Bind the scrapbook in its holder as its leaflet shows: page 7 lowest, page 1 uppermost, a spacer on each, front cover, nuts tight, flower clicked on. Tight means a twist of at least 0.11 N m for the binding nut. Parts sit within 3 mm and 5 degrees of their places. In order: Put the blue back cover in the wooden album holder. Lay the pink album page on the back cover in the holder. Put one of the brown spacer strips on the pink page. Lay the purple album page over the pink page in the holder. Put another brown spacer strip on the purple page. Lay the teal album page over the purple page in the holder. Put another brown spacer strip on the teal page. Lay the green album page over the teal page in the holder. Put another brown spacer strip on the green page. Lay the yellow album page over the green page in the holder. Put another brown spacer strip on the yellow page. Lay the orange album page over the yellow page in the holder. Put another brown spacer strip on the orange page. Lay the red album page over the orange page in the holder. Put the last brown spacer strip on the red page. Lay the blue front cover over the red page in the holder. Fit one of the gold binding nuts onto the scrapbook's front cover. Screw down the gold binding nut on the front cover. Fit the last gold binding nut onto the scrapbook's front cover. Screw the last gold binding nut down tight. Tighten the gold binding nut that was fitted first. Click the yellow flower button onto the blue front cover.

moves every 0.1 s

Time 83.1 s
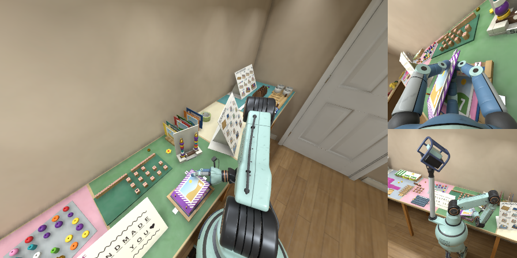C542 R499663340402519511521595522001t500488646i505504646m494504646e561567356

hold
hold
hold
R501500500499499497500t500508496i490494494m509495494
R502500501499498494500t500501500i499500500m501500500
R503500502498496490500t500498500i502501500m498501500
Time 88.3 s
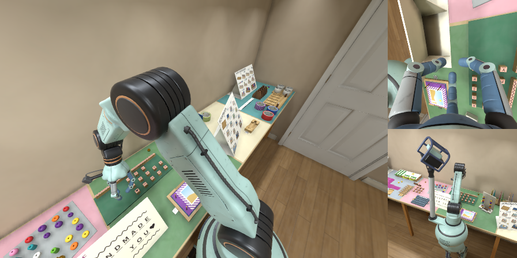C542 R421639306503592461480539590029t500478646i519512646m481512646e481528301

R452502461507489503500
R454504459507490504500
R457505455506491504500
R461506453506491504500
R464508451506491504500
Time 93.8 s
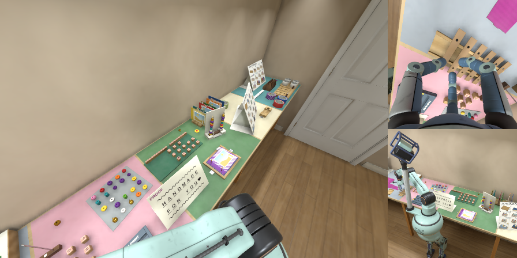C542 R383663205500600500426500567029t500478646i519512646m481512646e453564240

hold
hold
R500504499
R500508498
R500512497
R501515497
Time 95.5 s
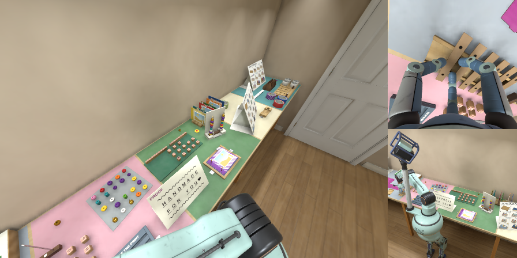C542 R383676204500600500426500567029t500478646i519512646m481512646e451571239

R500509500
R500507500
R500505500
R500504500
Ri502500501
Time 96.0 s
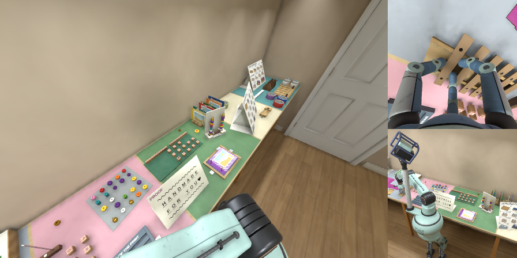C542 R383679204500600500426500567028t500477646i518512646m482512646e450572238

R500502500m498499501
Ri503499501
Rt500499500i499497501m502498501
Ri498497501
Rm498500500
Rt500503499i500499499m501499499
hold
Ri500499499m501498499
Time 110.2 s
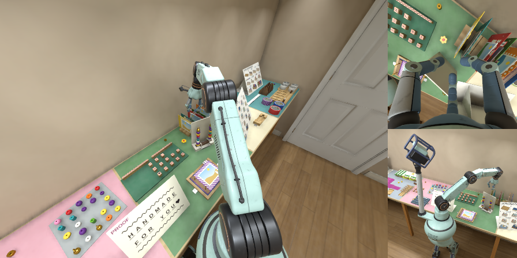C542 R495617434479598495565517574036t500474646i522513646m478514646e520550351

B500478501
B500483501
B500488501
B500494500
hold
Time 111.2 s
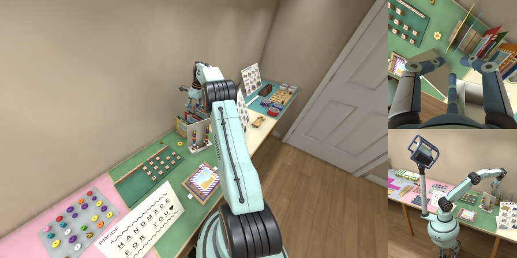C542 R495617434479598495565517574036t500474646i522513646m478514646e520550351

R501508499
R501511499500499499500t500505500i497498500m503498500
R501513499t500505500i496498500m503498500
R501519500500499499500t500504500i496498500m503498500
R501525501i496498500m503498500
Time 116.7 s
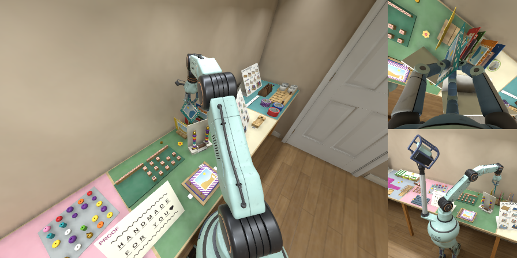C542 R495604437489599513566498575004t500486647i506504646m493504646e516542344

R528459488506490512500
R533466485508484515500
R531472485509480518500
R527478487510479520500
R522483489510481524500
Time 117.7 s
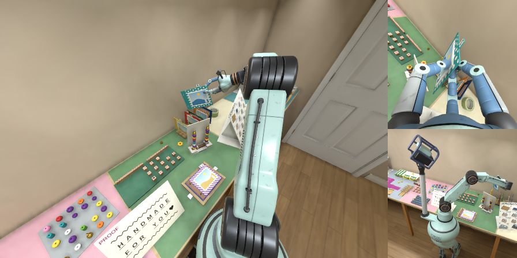C542 R517581426413543523526500597004t500486647i506504646m493504646e544528332

R516497502507501523500
R512498502504500516500
R506500501502500508500
R501501501501500503500
hold
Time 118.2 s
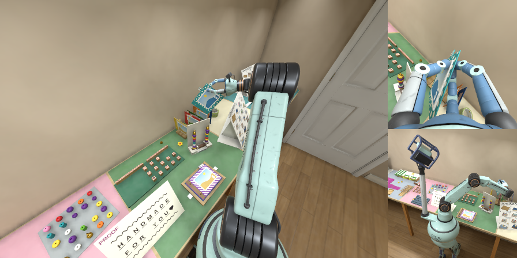C542 R521579427406523526527500596004t500486647i506504646m493504646e550533336

hold
hold
hold
R499500499
hold
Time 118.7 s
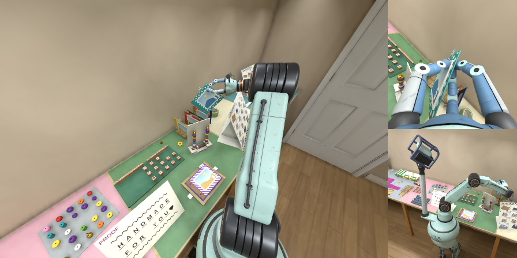C542 R521579427406523526527500596004t500486647i506504646m493504646e550533336

hold
hold
Rt500507497i493495496m507496496
R500499499t500512495i487491492m513492492
R501494493498499501500t500516492i481488487m518489487
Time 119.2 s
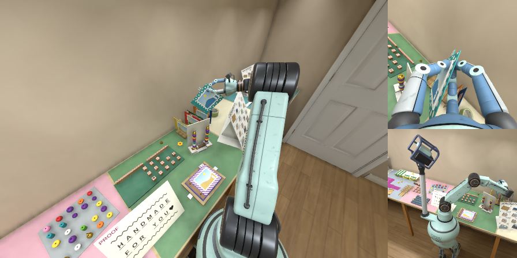C542 R521579426406523526527500596002t500487647i505503646m494504646e549532336

R503489485495498502500
R506488472490498504500
R507492459484497506500i482489487
R505509454478496507500
R503528456475496508500
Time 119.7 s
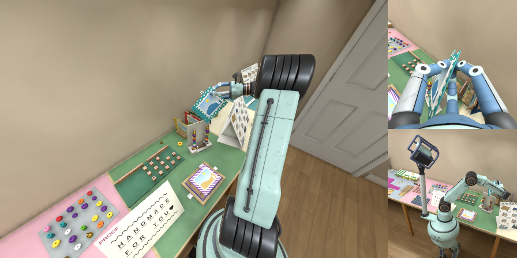C542 R523576410404520517522524594001t500488646i505503646m494503646e550527329

R501543462474497508500
R499551466475497507500
R498554469477498506500
R498556469477499505500
R498556468477500504500
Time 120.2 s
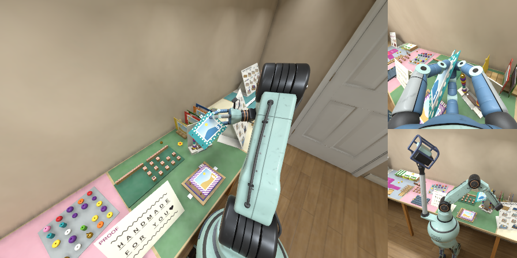C542 R523606389401512507513569571001t500488646i505503646m494503646e554533334

R498555467478500503500
R499552467479500503500
R500553465478501502500
R503551464478502500500
R506549465479503499500
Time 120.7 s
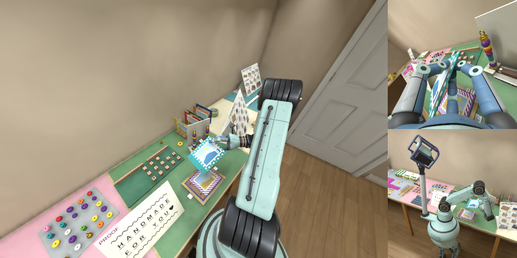C542 R523634371401510506511592538001t500488646i505503646m494503646e563545343

R507546471483502499500
R506542479488501498500
R503532489493501498500
R501520496497500499500
R500510499
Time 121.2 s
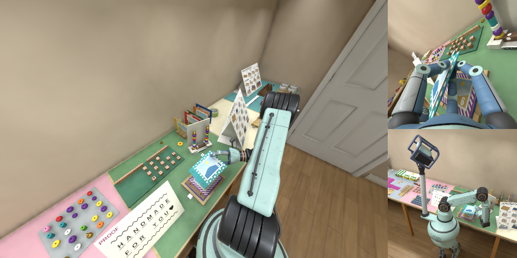C542 R525651363401512506513597523001t500488646i505503646m494503646e571558348

hold
hold
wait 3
R501499500
hold
hold
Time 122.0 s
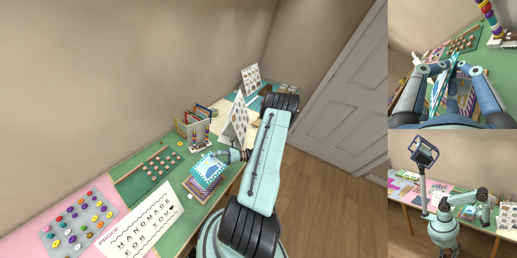C542 R526651363401512506513596523001t500488646i505503646m494503646e572559348

hold
R497501499499499499500
R493502496498498498500
R489504493498496497500
R486506491497494497500
R486508492497494497500
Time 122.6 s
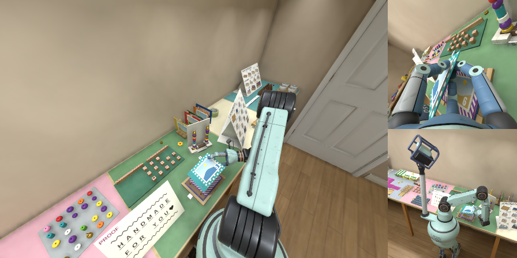C542 R521653360401516500516597521001t500488646i505503646m494503646e568558349

R489508494497495497500
R494507496
R498504498
R500502499
hold
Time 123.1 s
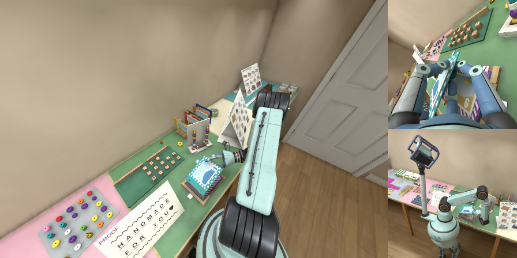C542 R518656358402519495517597519001t500488646i505503646m494503646e566559351

hold
hold
R500502500500499500500
R501504500
R500505500500499500500
R500506500
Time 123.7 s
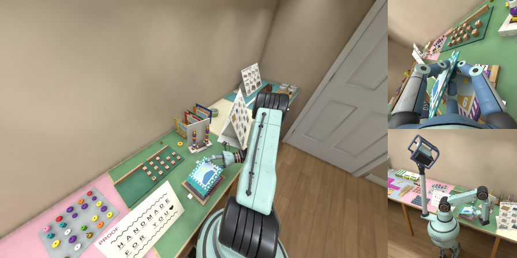C542 R518657358402519494517597519001t500488646i505503646m494503646e566560351

R500507500
R501507500
R500509500
R500512500
R500512500
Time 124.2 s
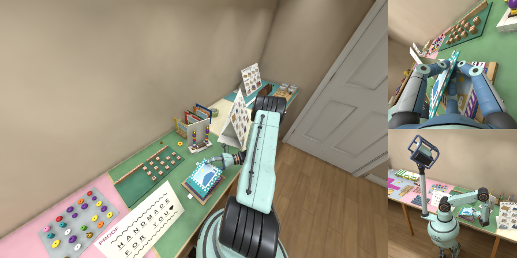C542 R518662358402519494517597519001t500488646i505503646m494503646e567565353

R500509500
R500505500
hold
hold
hold
R501500501500499497500t500508496i490494494m509495494
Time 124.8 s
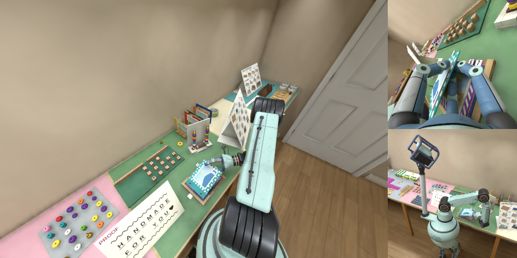C542 R518664358402519494517597519001t500488646i505503646m494503646e567567354

R502500501500498494500t500501500i499500500m501500500
R503501501501496490500t500498500i502501500m498501500
R504502501501495487500t500496500i504502500m497502500
R504502501501491485500t500490499i512506499m490505499
R504503500500487483500t500490500i513507500m489506500
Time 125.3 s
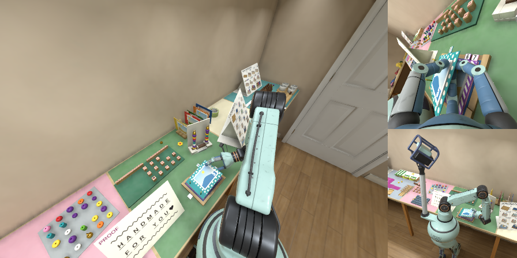C542 R520666358408537485534591523012t500482647i510506646m489506646e562558352

R505505500500482481500t500496500i509505500m492504500
R506506499500479479500m496502501
R505506499501479481500t500502500
R505507499501480484500
R505508498501482489500
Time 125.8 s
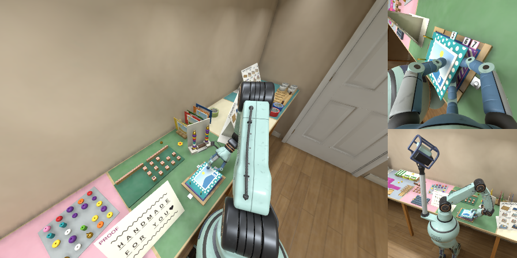C542 R524670356436565458551576540027t500478647i518511646m481511647e549550351

R505508499501484492500
R505506501501488495500
R505503503501492497500
R506498505
R506492506500499499500
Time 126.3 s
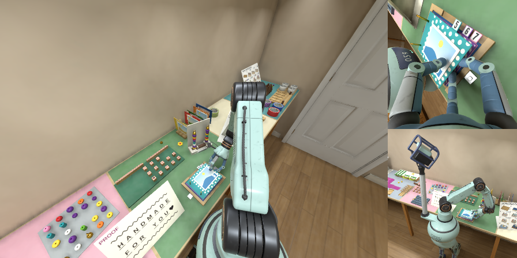C542 R528672357451570448548571551028t500478647i519511646m481511647e544551352

R505483504
R503475502
R502477501
R501483501
R500492501
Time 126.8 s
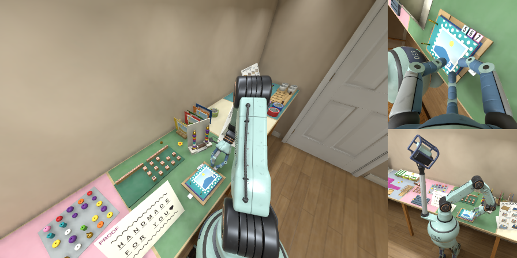C542 R529663358452571448549571551028t500478647i519511646m481511647e544544348

hold
hold
R492494499500497500500t500499500i501500500m499500500
R482486499501494498500
R467478497501490496500
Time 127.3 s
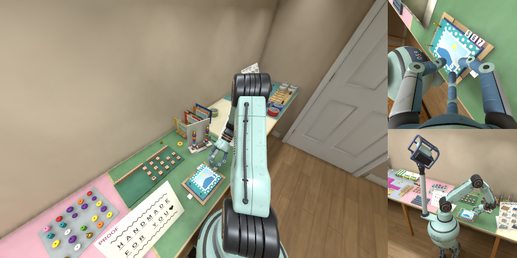C542 R525659358455571446547570553029t500478647i519511646m481511647e540542346

R454471494501486496500
R446469490502484495500
R443471486502483495500
R443475483502483495500
R442479481502483496500
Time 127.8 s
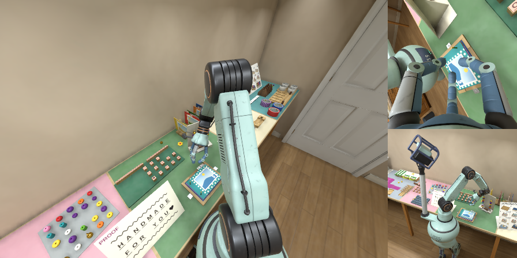C542 R499644352479577440536563568029t500477647i519511646m480511647e518530333

R442483478503483496500
R442486476504483496500
R441489473504483496500
R441493470504484497500
R443497468504485498500
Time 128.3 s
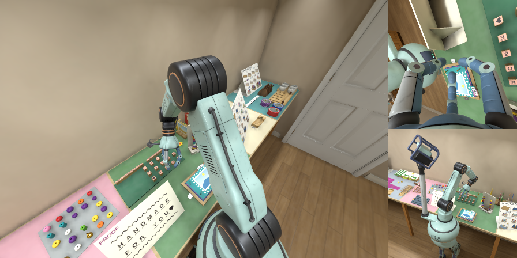C542 R471638340504582442518556581029t500477647i519511646m480511647e499527320

R444499467505485499500
R445502465505485499500
R447504463505486500500
R448506460505487501500
R450507458505487501500
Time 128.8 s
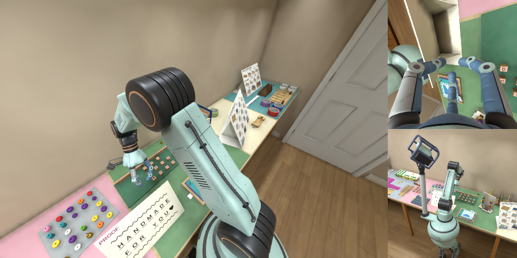C542 R439639319522587456493547588029t500477647i519511646m480511647e482530309

R453509457505488502500
R455510456506489503500
R457511453506489503500
R459513452505489503500
R461513451505489504500
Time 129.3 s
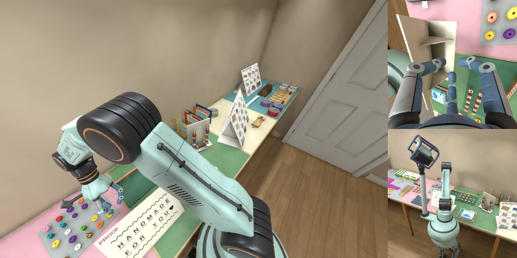C542 R416644295528592471472536589029t500477647i519511646m480511647e467537295

R463514449505489505500
R466514448505490505500
R467514446505490506500
R469515445504490507500
R471515444504490507500
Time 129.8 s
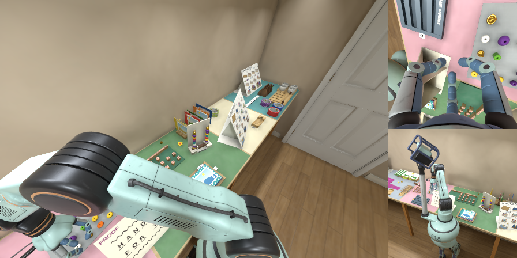C542 R397652266524596486452524584029t500477647i519511646m480511647e457546278

R474515444504490507500
R475515442504491508500
R477515441504491509500
R479514441503491510500
R482513443502491510500
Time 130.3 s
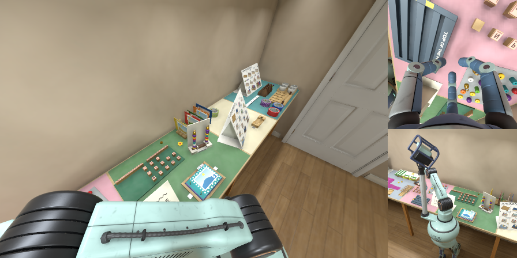C542 R385659239513599496436511576029t500477647i519511646m480511647e451557258

R484512446502492509500
R489509459502494507500
R493505473501496506500
R496502488
hold
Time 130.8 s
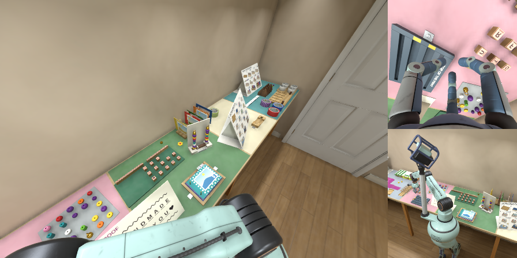C542 R378663216500600500427500568029t500477647i519511646m480511647e451564246

hold
hold
hold
B500503500
B500508500
B500513500
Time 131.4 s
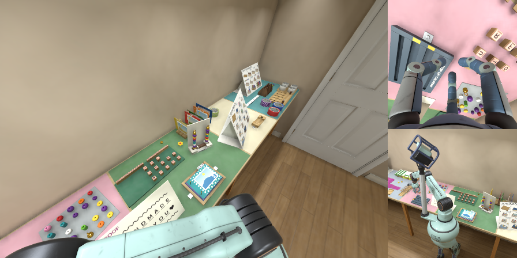C542 R378663216500600500427500568029t500477647i519511646m480511647e450564246

B500518499
B499523499
B499527499
B499530499
B499533499
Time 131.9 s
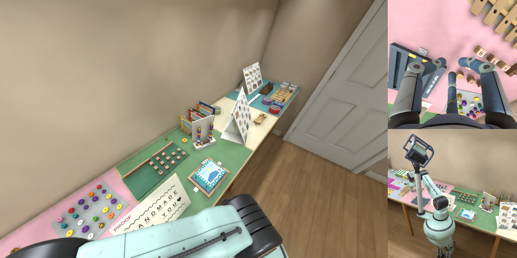C542 R378664216500600500427500568029t500477647i519511646m480511647e451564246

B499535499
B500536499
B500536499
B499536499
B499535499
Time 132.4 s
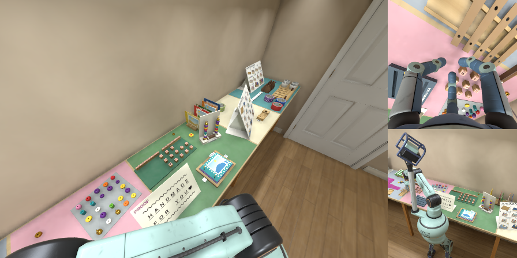C542 R378664216500600500427500568029t500477647i519511646m480511647e450564245

B499534500
B499531500
B500527499
B500524499
B500519499
